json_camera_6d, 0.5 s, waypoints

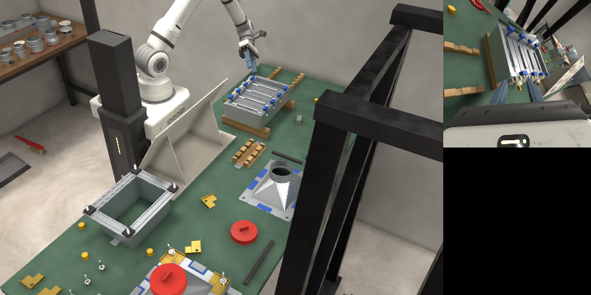R 138 -362 1863, 12 91 -39, -51 -28 -82, 40. Base. Camera 1051, -1 -77 -64
{"arm": {"position": [0.138, -0.362, 1.863], "rotation": [0.853, -0.294, -0.432, -0.508, -0.276, -0.816], "gripper": 0.040}, "base": [0.000, 0.000, 0.000]}

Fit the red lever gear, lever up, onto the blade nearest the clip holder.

{"arm": {"position": [0.194, -0.360, 1.826], "rotation": [0.518, -0.071, -0.853, -0.850, -0.154, -0.503], "gripper": 0.040}, "base": [0.000, 0.000, 0.000]}
